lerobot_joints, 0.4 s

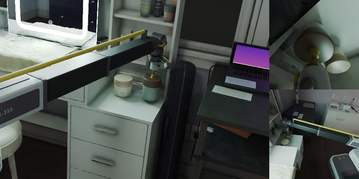R joints -62 89 294 297 0 -89 98, 551 947 116, 0 0 -100, -59 -81 0, 0. Torso joints 425. Camera 541 -624 811, -4 90 -44, 99 9 9
{"j1.pos": -62.1, "j2.pos": 88.8, "j3.pos": 294.2, "j4.pos": 296.6, "j5.pos": 0.2, "j6.pos": -88.7, "j7.pos": 98.3, "grip.pos": 0, "t1.pos": 425.5}

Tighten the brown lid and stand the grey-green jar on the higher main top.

{"j1.pos": -63.3, "j2.pos": 93.2, "j3.pos": 287.4, "j4.pos": 289.8, "j5.pos": 0.2, "j6.pos": -93.1, "j7.pos": 96.7, "grip.pos": 0, "t1.pos": 426.1}
